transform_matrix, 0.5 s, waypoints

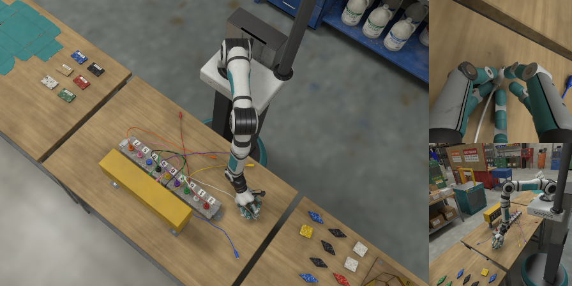R 415 429 24, 19 67 -72, 86 -47 -21, 27, tips 0 -22 147, 21 -7 147, 13 18 147, -12 17 146, -20 -7 146. Base. Camera 1022 525 1965, -37 -22 -90, -61 79 6
matrix: 0.480 0.856 0.189 0.415 0.578 -0.471 0.666 0.429 0.660 -0.211 -0.721 0.024; gripper: 0.027; thumb: 0.000 -0.022 0.147; index: 0.021 -0.007 0.147; middle: 0.013 0.018 0.147; ring: -0.012 0.017 0.146; little: -0.020 -0.007 0.146
base: 0.000 0.000 0.000

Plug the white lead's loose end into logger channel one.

matrix: 0.481 0.856 0.190 0.414 0.578 -0.472 0.666 0.426 0.660 -0.210 -0.722 0.020; gripper: 0.016; thumb: 0.000 -0.017 0.147; index: 0.016 -0.005 0.146; middle: 0.010 0.013 0.146; ring: -0.009 0.013 0.146; little: -0.015 -0.005 0.146
